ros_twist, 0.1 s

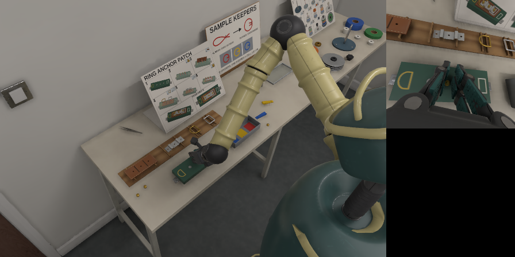R 635 -78 853, 59 -12 -80, -19 -98 0, 15. Camera 69 470 1943, 48 -45 -75, -69 -73 0

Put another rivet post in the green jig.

twist: {linear: {x: 0.001, y: -0.016, z: 0.069}, angular: {x: 0.00, y: 0.00, z: 0.00}}
gripper: {position: 0.015}
